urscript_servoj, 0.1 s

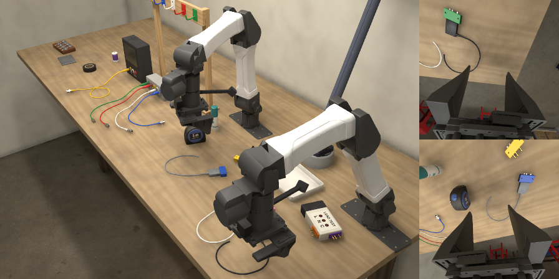R joints 18 4 99 77 94 26, 297 -216 128, 2 -7 -100, 15 99 -6, 75. L joints 0 27 72 83 89 1, 399 296 117, -4 -2 -100, -1 100 -2, 75. Camera 858 848 888, -39 -73 -56, -87 50 -4
servoj([0.3080, 0.0740, 1.7197, 1.3523, 1.6378, 0.4590]) # right
rq_move(0) # right
servoj([0.0020, 0.4773, 1.2562, 1.4478, 1.5539, 0.0152]) # left
rq_move(0) # left

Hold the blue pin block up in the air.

servoj([0.4554, 0.0744, 1.7882, 1.2444, 1.6918, 0.6820]) # right
